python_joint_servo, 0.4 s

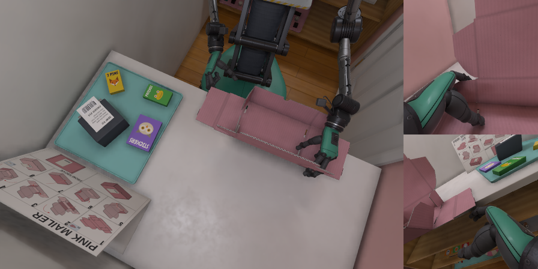R joints -32 16 -15 121 -15 -14 96, 364 -88 772, 48 76 -44, 83 -56 -6, 80, tips 15 -1 125, 24 94 125, 6 94 125, -9 41 66, -21 39 60. L joints 11 14 4 97 33 -37 14, 600 243 836, 47 -43 -77, -88 -29 -38, 91, tips 16 5 125, 24 -101 126, 6 -101 125, -10 -40 66, -22 -39 59. Torso joints 257. Base. Camera 852 -42 1696, -27 -8 -96, -27 96 -1
right.servo_j([-0.564, 0.285, -0.264, 2.113, -0.263, -0.236, 1.671])
right.gripper.move(0.080)
right.move_thumb(0.015, -0.001, 0.125)
right.move_index(0.024, 0.094, 0.125)
right.move_middle(0.006, 0.094, 0.125)
right.move_ring(-0.009, 0.041, 0.066)
right.move_little(-0.021, 0.039, 0.060)
left.servo_j([0.188, 0.241, 0.063, 1.693, 0.572, -0.650, 0.244])
left.gripper.move(0.091)
left.move_thumb(0.016, 0.005, 0.125)
left.move_index(0.024, -0.101, 0.126)
left.move_middle(0.006, -0.101, 0.125)
left.move_ring(-0.010, -0.040, 0.066)
left.move_little(-0.022, -0.039, 0.059)
torso.move(0.257)
base.move(0.000, 0.000, 0.000)

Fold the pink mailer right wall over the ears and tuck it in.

right.servo_j([-0.506, 0.298, -0.273, 2.089, -0.235, -0.271, 1.673])
right.move_middle(0.006, 0.095, 0.125)
left.servo_j([0.183, 0.246, 0.039, 1.629, 0.596, -0.560, 0.187])
left.gripper.move(0.075)
left.move_thumb(-0.008, -0.001, 0.121)
left.move_index(0.024, -0.098, 0.126)
left.move_ring(-0.010, -0.040, 0.065)
left.move_little(-0.021, -0.039, 0.059)
torso.move(0.256)
